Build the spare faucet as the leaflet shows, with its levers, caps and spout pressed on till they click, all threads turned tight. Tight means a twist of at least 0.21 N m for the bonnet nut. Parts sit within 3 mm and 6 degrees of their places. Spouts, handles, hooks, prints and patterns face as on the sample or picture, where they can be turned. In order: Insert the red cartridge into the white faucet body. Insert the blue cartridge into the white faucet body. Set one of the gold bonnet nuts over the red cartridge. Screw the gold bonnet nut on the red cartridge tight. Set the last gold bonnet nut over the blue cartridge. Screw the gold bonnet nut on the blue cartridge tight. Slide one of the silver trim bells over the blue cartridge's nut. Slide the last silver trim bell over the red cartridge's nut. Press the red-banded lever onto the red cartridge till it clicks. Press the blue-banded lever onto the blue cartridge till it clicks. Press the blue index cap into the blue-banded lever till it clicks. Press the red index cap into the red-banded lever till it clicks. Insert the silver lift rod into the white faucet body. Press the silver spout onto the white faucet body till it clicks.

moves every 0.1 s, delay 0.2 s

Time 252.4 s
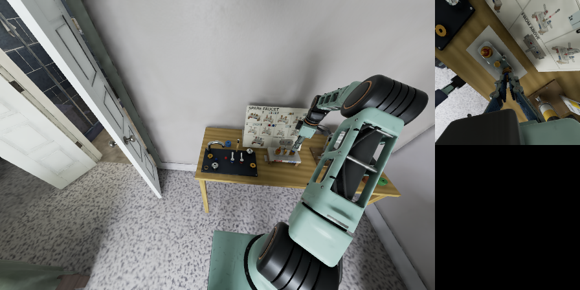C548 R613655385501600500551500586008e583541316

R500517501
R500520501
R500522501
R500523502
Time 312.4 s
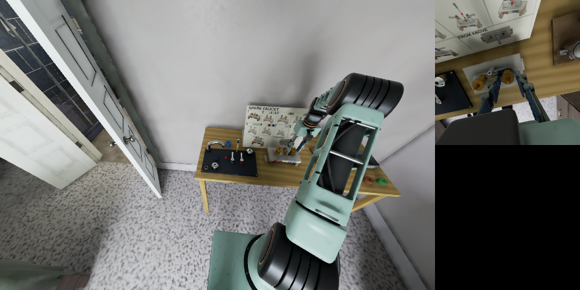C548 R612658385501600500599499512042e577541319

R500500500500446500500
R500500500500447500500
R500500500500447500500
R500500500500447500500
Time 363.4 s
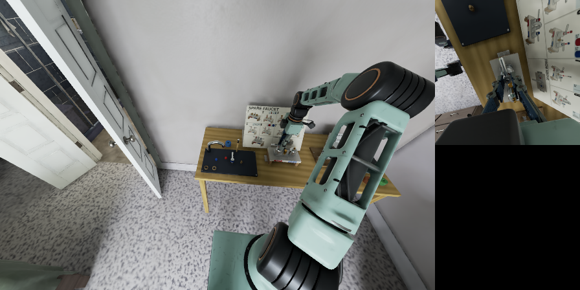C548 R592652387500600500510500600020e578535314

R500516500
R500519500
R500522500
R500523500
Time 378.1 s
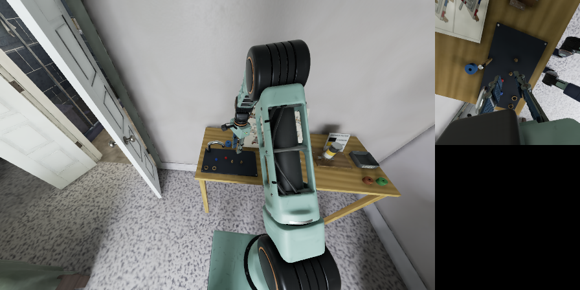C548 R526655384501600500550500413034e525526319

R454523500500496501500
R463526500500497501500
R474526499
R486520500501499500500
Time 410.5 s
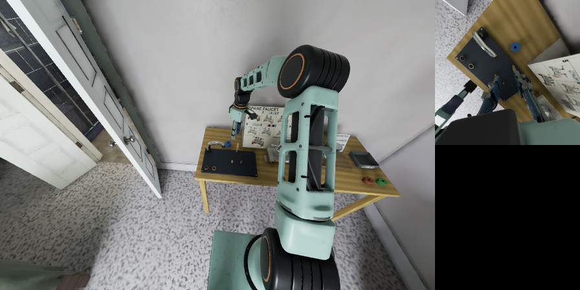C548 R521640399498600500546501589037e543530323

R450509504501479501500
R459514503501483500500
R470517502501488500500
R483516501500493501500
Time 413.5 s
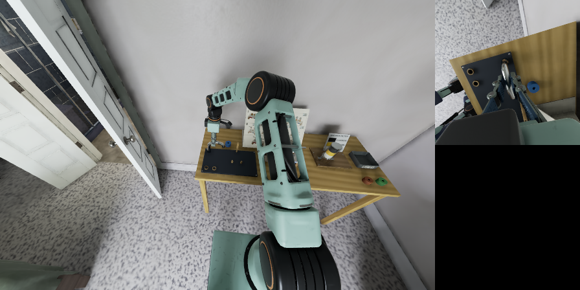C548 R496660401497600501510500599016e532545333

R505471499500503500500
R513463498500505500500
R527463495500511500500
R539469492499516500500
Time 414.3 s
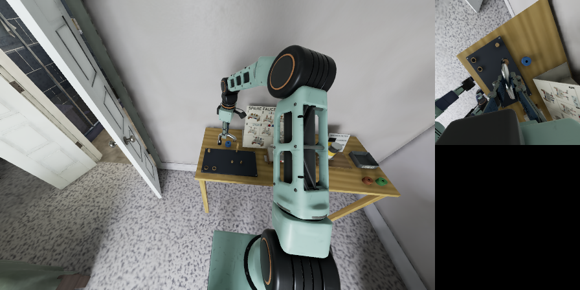C548 R515639397497600501538500593016e540530323

R553488490499522499500
R553488489499522499500
R552487489499522499500
R552487489499522500500
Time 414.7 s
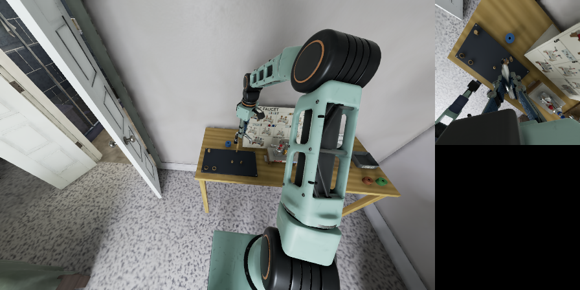C548 R538634392498600501566500575016e547523315

R552488490499522500500
R552488490499522499500
R552487490499522499500
R552488489499522499500
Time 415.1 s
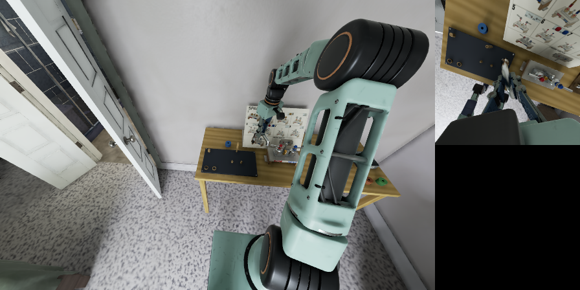C548 R561628387498600501587501548016e553519309

R552491489500522499500
R552495490500522499500
R550504490500521499500
R543516491499518499500
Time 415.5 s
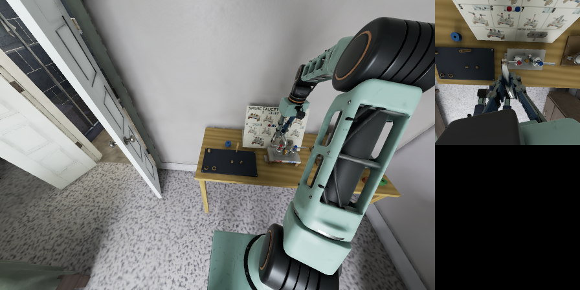C548 R584624382500600501599500516016e559518306

R531525494500513499500
R517529497500507499500
R507523498500503499500
R502515500
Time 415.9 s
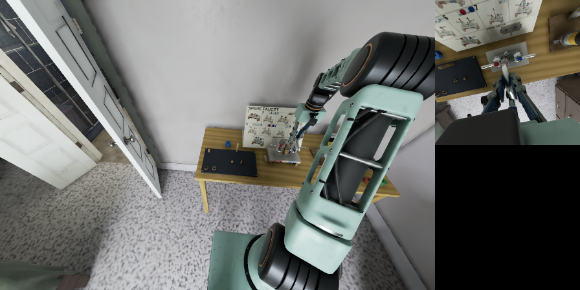C548 R601633379500600500600500491016e566523309

R500506500
hold
hold
hold
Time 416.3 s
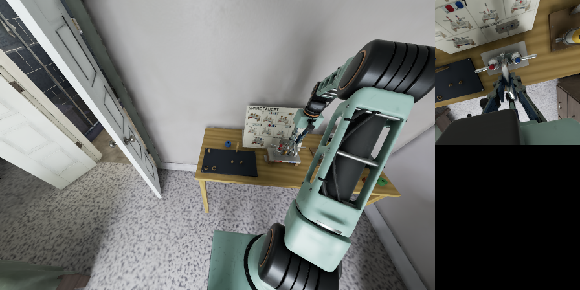C548 R602638379501600500600499490016e567524310

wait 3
R499502500
R499505500
R499508500
R500509500
R500509500
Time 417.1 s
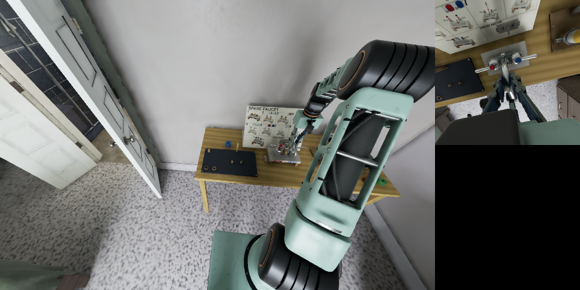C548 R601639379501600500600499491016e567525310

R499510500500500501500
R499509500
R499507500
R499503500
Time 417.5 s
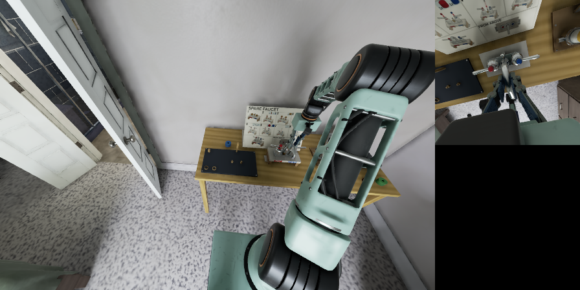C548 R601643379501600500600499490016e568526312

hold
hold
R499504500
R499506500
R500509500
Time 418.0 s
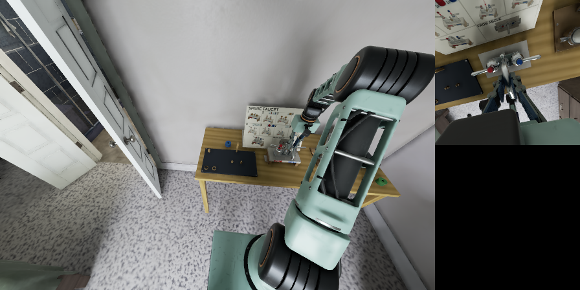C548 R601644379501600500600499490016e568527312

R500512501
R499514501
R499517501
R499520500
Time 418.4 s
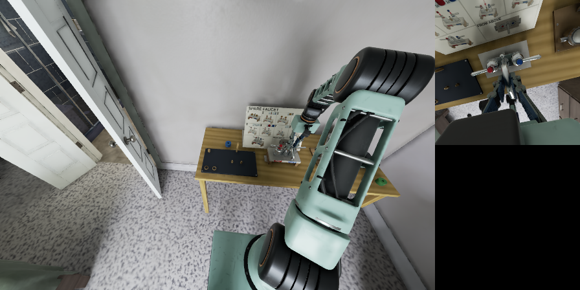C548 R602645379501600500600499490016e569527313

R499522500
R499525500
R499527500
hold
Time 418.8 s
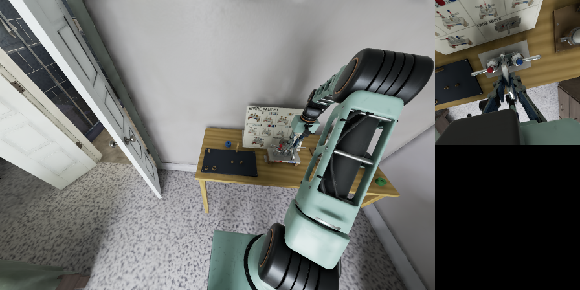C548 R602645380501600501600499490016e569528314

hold
R499523501
R499519501
R499512500
R499505500
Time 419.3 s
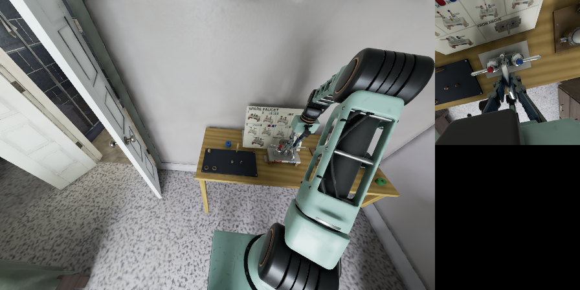C548 R602645380501600501600499491016e569528314

R499501501
R499498501
hold
hold
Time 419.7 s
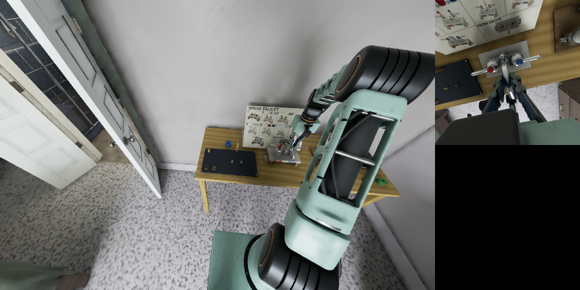C548 R601645379501600501600499491016e568527312

R499498501499501500517
hold
hold
R501500500
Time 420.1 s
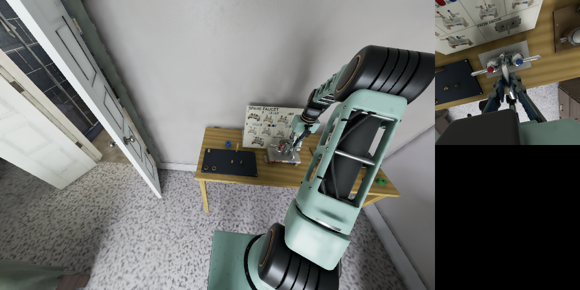C548 R601645379501600501600499490019e568527312

R501501499
hold
hold
hold
R500495500
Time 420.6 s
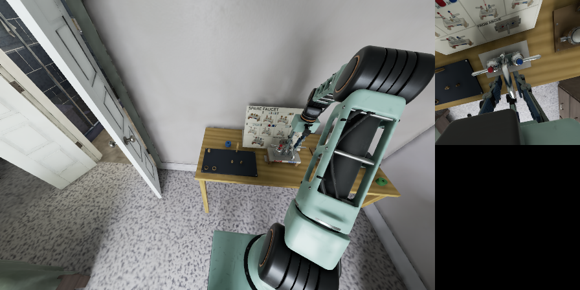C548 R601644379501600500599499490034e568527312

R500488500
R500477500
R500470499
R498468496
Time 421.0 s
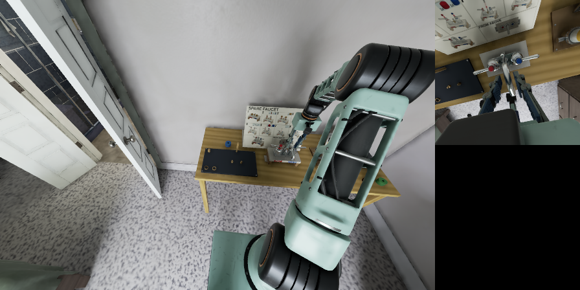C548 R601640379501600500599499490034e567526311

R495470491
R491474482
R487478475
R486483473
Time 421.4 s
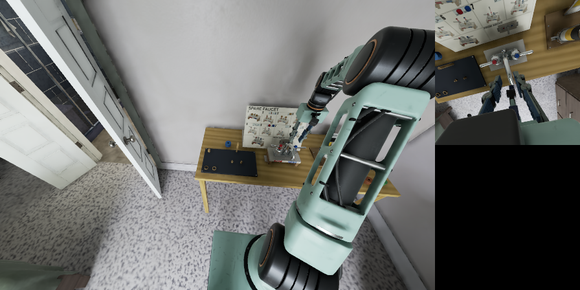C548 R599626374501600500599499490034e563517303

R488488476
R492493483
R495496490499500501500
R497499496
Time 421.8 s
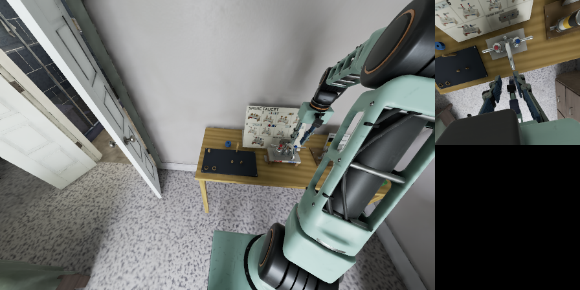C548 R594620364501600501599499490034e558510294

R499500499
R500500500
hold
hold
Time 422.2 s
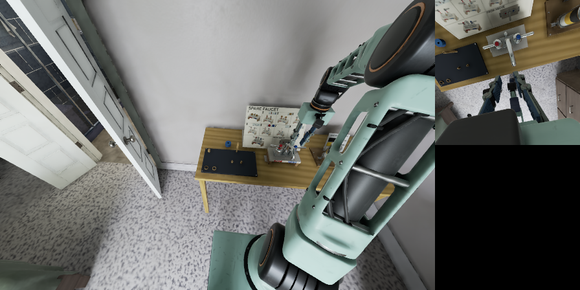C548 R593619363500600500599500490034e558510293

hold
hold
hold
hold
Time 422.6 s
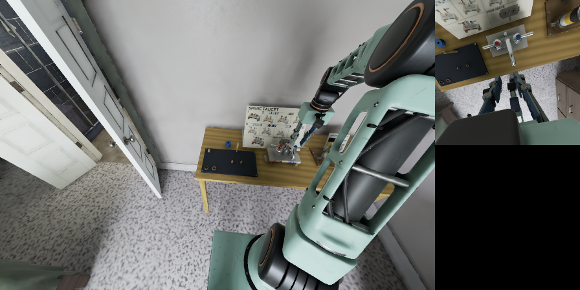C548 R593619363500600500599500490034e558510293

hold
hold
hold
hold
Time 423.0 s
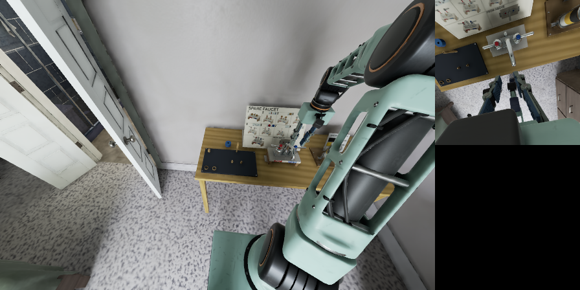C548 R593619363500600500599500490034e558510293

done
